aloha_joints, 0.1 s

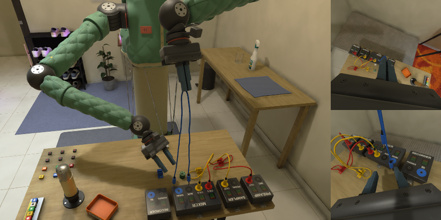R joints 68 39 -94 99 -146 33 46, 861 -33 110, 59 50 -64, 64 -77 0, 44. L joints 115 21 -109 90 -99 73 80, 925 1 511, 52 10 -85, 18 -98 -1, 3. Torso joints 776. Base. Camera 1482 -157 817, -82 14 -56, 17 99 1
[2.008, 0.373, -1.909, 1.569, -1.732, 1.280, 1.400, 0.02, 1.195, 0.674, -1.642, 1.731, -2.540, 0.569, 0.809, 0.40, 0.776, 0.000, 0.000, 0.000]

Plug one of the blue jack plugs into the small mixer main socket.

[2.007, 0.375, -1.910, 1.568, -1.733, 1.279, 1.398, 0.00, 1.194, 0.672, -1.643, 1.727, -2.539, 0.567, 0.808, 0.40, 0.776, 0.000, 0.000, 0.000]
